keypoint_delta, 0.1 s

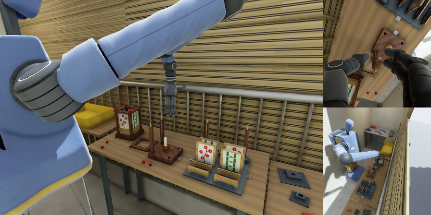R 43 357 1004, 0 100 -3, -13 -3 -99, 32, tips 0 -28 176, 15 26 178, -15 27 178. Base. Camera 595, -1 31 95, 100 4 0

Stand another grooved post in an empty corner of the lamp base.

R527499493511501502491501497t500499500i500500500m500500499 B500500500
